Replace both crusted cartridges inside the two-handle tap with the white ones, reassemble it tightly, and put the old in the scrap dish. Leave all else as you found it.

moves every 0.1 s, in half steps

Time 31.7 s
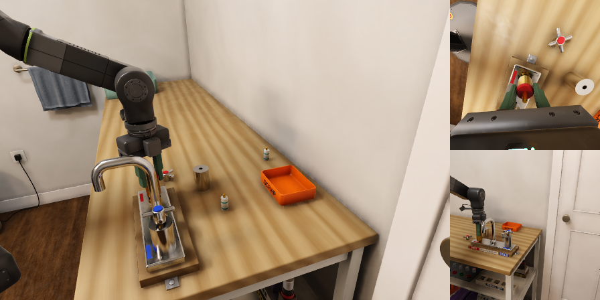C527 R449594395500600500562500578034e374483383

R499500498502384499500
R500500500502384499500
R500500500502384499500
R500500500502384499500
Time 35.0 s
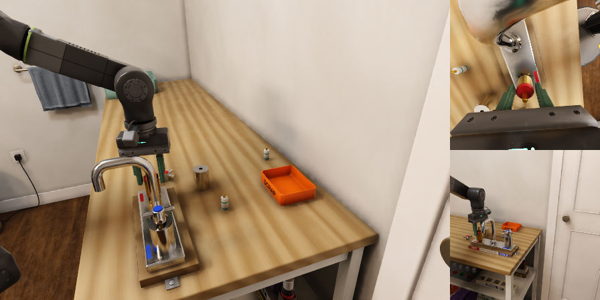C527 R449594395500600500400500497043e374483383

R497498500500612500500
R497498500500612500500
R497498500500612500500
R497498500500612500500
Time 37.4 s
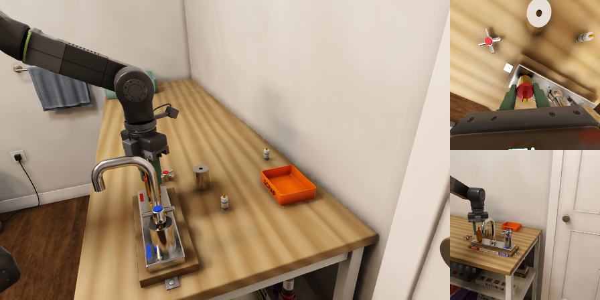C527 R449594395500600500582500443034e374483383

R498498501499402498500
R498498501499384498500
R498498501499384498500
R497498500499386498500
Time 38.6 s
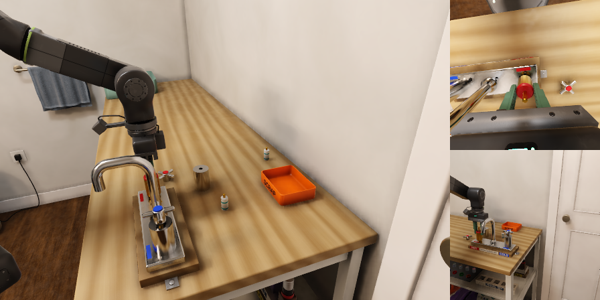C527 R449594395500600500460500591034e374483383

R497498500500384500500
R497498500500384500500
R497498500500384500500
R497498500500386500500
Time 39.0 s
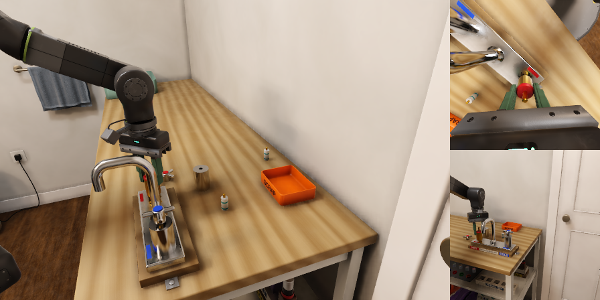C527 R449594395500600500404500528034e373483383

R497498500500386500500
R497498500500384500500
R497498500500384500500
R499498498500384500500
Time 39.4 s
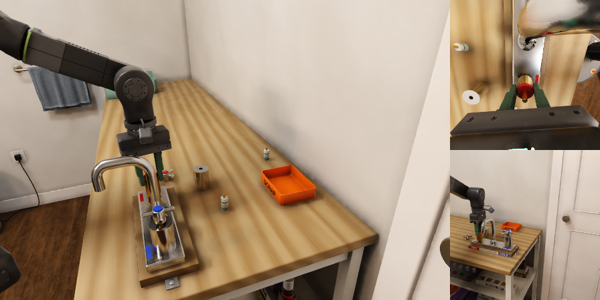C527 R449594395500600500417500445034e373483383

R499498498500384500500
R499498498500386500500
R497498500500394500510
R497498500500432500509
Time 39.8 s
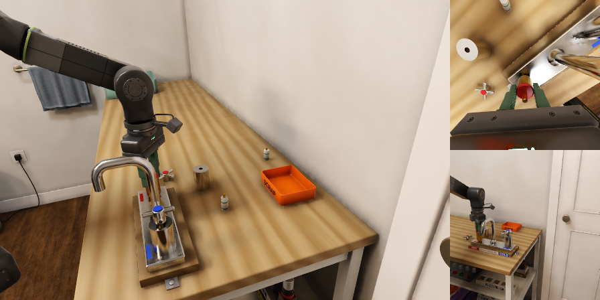C527 R449594395500600500481500402034e373483383

hold
R499498498500496500500
hold
hold
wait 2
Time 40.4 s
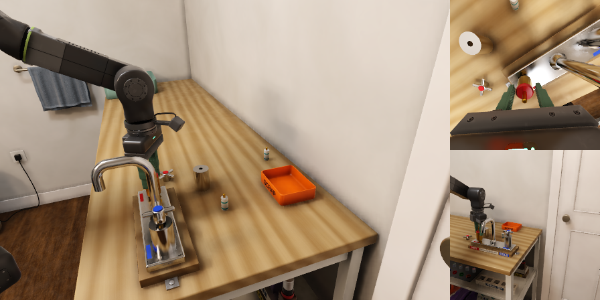C527 R449594395500600500486500401043e373483383

R498498501500548500500
R498498501500594500500
R497498500500610500500
R497498500500612500500
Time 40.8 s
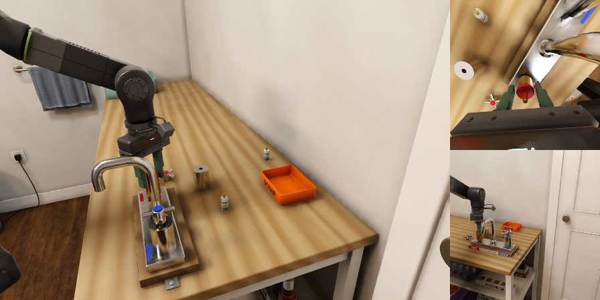C527 R449594395500600500436500423043e374483383

R497498500500612500500
R497500500500612500500
R497500500500612500500
R497498500500612500500
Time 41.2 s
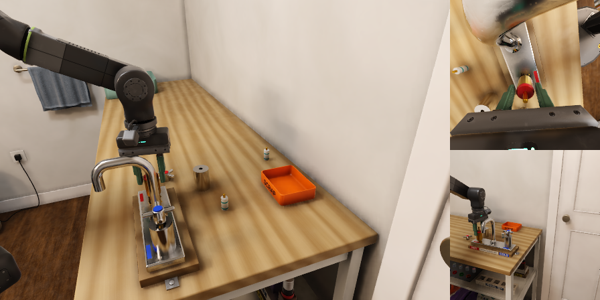C527 R449594395500600500400500497043e374483383

R497498500500612500500
R497498500500612500500
R497498500500612500500
R497498500500612500500
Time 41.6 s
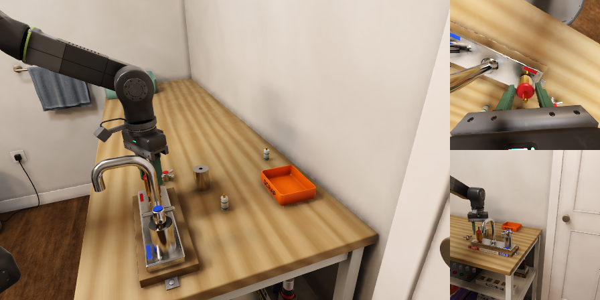C527 R449594395500600500432500573043e373483383

R497498500500612500500
R498498501500612500500
R498498501500612500500
R497498500500612500500
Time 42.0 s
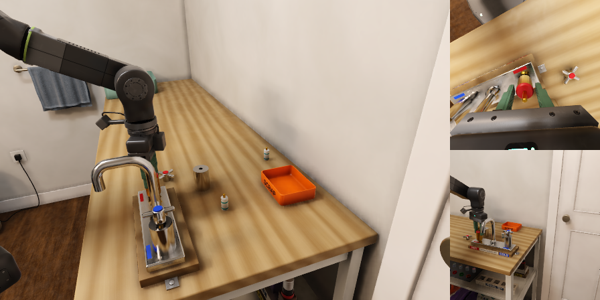C527 R449594395500600500509500600043e373483383

R497498500500612500500
R497498500500612500500
R497500500500612500500
R497500500502612499500
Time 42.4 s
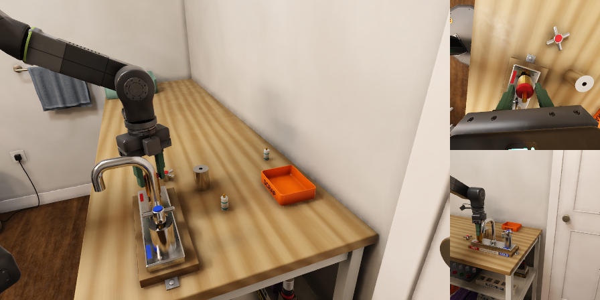C527 R449594395499600500581501559043e374483383

R497498500502612499500
R497496500500612500500
R497498500500612500500
R497500500500608500500
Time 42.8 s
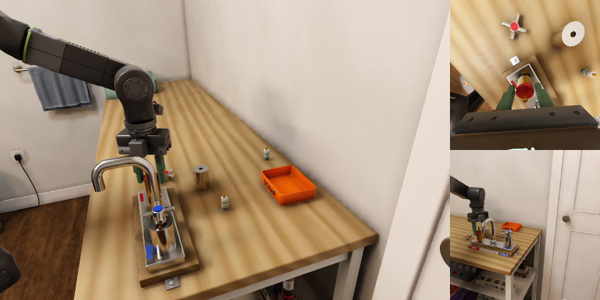C527 R449594395500600500598500479043e373483383

R497498500500582500500
R498498501500550500460
R498498501500524500460
R497498500500506500460
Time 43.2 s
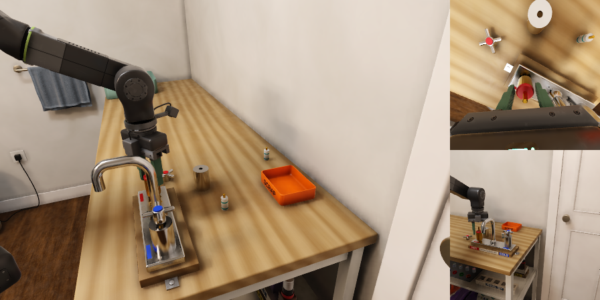C527 R449594396500600500580500440043e374483383

hold
R497498500500500500490
R497498500500500500490
R497498500500500500490
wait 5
R497498500500452500500
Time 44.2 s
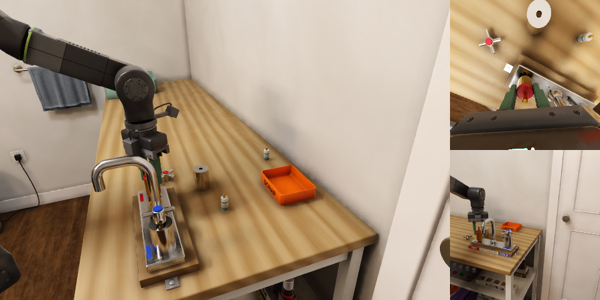C527 R449594396500600500580500439034e374483383

R497498500500406500500
R497498500500390500500
R497496500500388500500
R499496498500388500500
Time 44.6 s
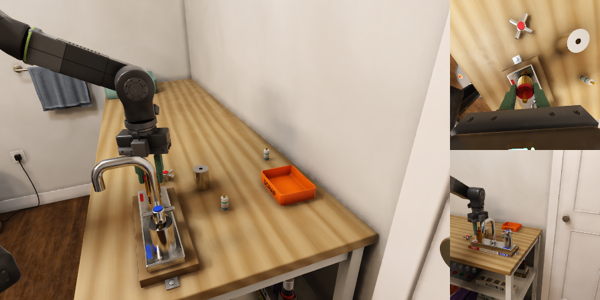C527 R449594396499600500599501512034e373483383

R499496498502388499500
R499496498502388499500
R499496498502388499500
R499496498500388497500
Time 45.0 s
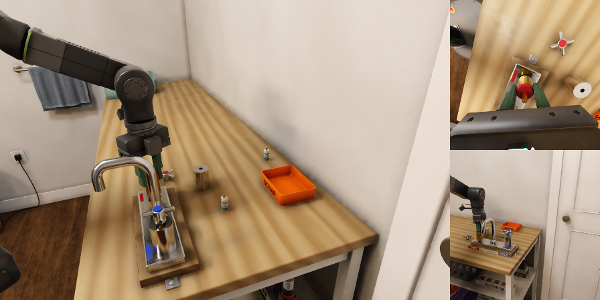C527 R449594396499600500557500582034e373483383

R500494500500388497500
R500494500502388499500
R500494500502386499500
R500494500502386499500
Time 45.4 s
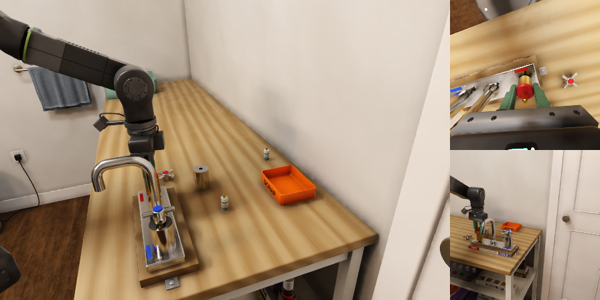C527 R449594395500600500476500597034e373483383

R500494500502388499500
R498494501502388499500
R498492501502388499500
R498492501500388500500
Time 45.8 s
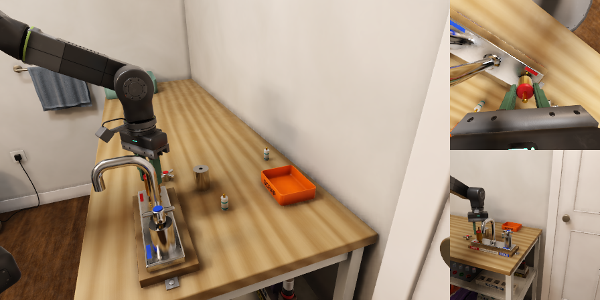C527 R449594395500600500411500546034e373483383

R498492501500388500500
R498492501500388500500
R498492501500388500500
R498492501500388500500
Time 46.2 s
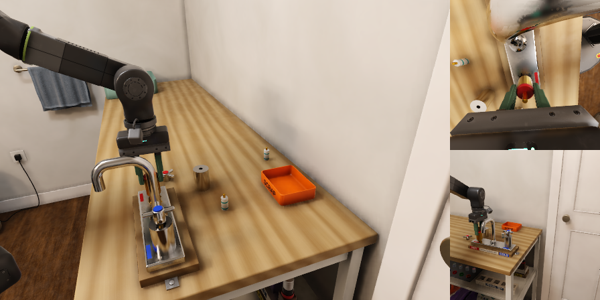C527 R449594395500600500406500465034e373483383

R498492501500388500500
R497490503500388500500
R496490501500392500500
R496490501500418500500
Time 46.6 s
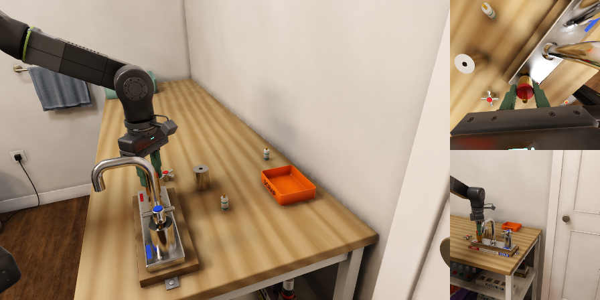C527 R449594395500600500463500407034e373483383

R496490501500450500500
R497492500500476500500
hold
hold
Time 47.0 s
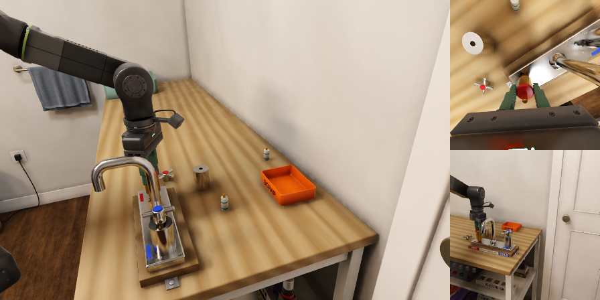C527 R449592396500600500486500401034e373483382

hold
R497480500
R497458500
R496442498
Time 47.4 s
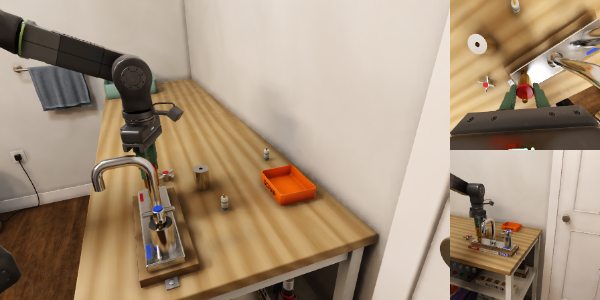C527 R449587396500600500486500401034e371482382

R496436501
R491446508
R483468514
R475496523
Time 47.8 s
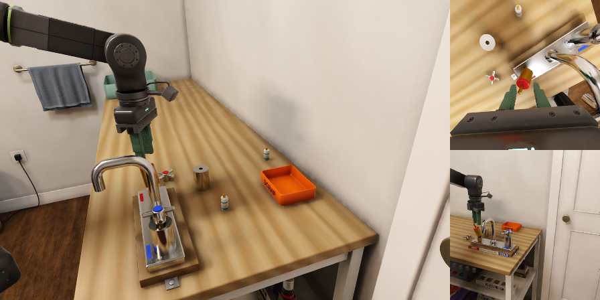C527 R447578398500600500486500401035e365479380

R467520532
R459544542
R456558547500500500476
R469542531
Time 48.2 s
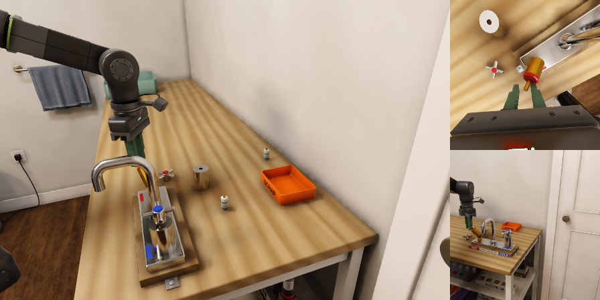C527 R438587406500600499486499401024e363479384

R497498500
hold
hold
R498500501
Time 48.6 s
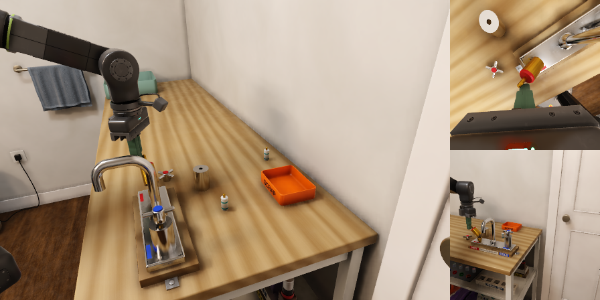C527 R439586405500600500486500401000e363479384

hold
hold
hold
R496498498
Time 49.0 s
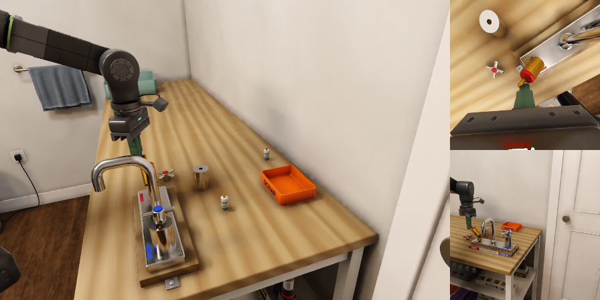C527 R439586406500600500486500401000e363479384

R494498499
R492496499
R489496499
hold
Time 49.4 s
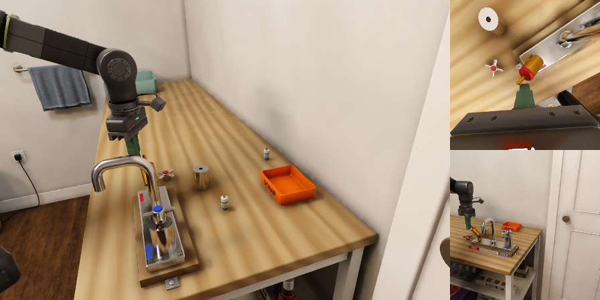C527 R438586405500600500486500401000e362478383

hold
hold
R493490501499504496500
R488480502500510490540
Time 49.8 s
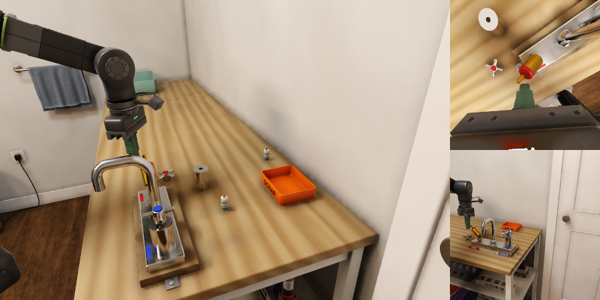C527 R437584406502600499484500401000e361478383

R485470504495524478540
R488464507490540466540
R493464516484554459540
R498472520477562457525
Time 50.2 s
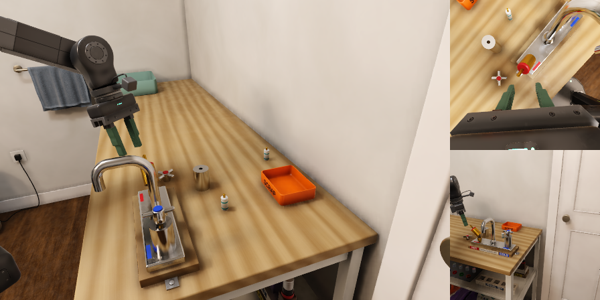C527 R435577408525596485452499412051e350474381

R514488520469568456500
R530504517461572457500
R532514507462564464500
R523518494467554473500
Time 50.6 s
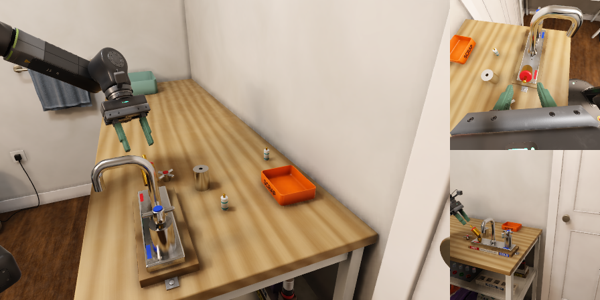C527 R441578411535577447417499445051e358480396

R513516484479536484500
R506514485489518493500
R501506489495508497500
hold
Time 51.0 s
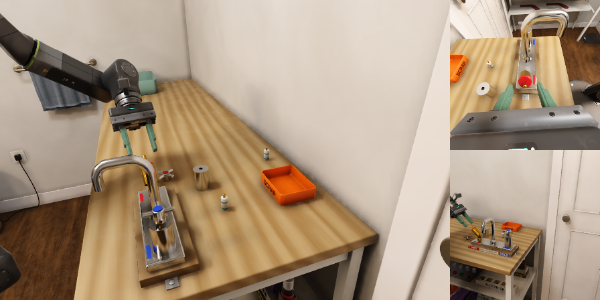C527 R442581408531570436410500457051e365485403

hold
hold
R504512486501502502500
R510526474
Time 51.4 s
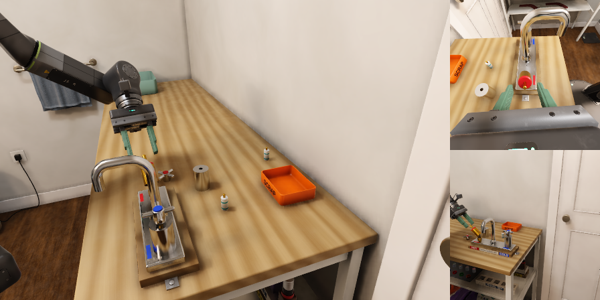C527 R443583407530571436409500457051e366486403

R513532469
R511530473
R508524478
R504516483
